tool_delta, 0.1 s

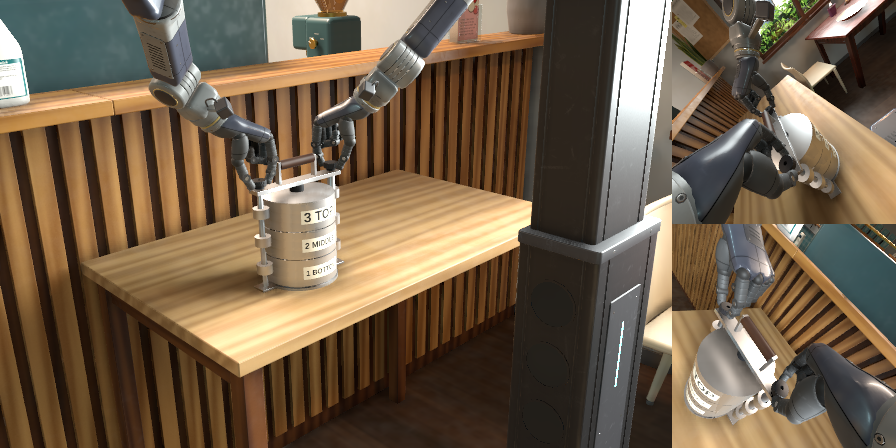R -21 360 1355, -12 99 4, -93 -13 36, 12, tips 14 27 124, 15 64 126, 7 45 63, -11 42 56, -22 42 51. L -150 361 1239, 10 99 7, -79 12 -60, 12, tips 17 -28 124, 16 -65 125, 7 -45 63, -10 -43 56, -22 -42 51. Base. Camera 579, -1 34 94, 100 2 0

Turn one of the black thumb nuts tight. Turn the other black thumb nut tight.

R499500500500493547488t503520494i503482494m500500500r500500500l501499501 L497498500500506549488t499480494i502515495m500500500r499500500l500500500 B500500500
